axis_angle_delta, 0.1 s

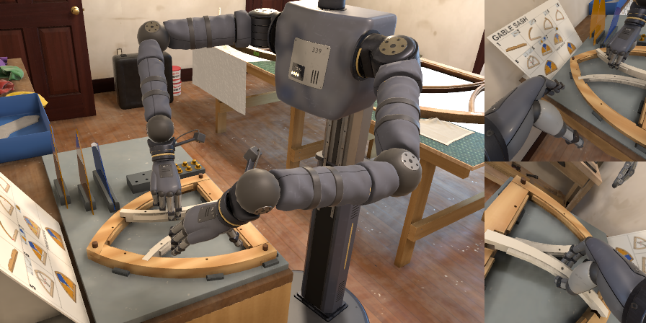R 511 -80 69, -3 -1 -100, 47 88 -2, 23, tips 16 27 125, 20 65 125, 4 65 124, -9 40 66, -21 39 60. L 612 197 193, -31 -22 -93, -66 75 4, 96, tips 15 12 123, 21 -106 124, 4 -106 125, -13 -107 122, -28 -104 102. Base. Camera 1056 768 761, -60 -65 -47, -75 66 3

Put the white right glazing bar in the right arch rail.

right position: 0.0 0.0 -0.8; rotation: 0.02 -0.87 -0.49 0.4; gripper: 0.8; thumb: -0.1 0.9 -0.2; index: 0.0 -0.4 0.0; middle: 0.0 -0.4 -0.1; little: 0.0 0.0 0.0
left position: 0.0 0.0 0.0
base: 0.0 0.0 0.0
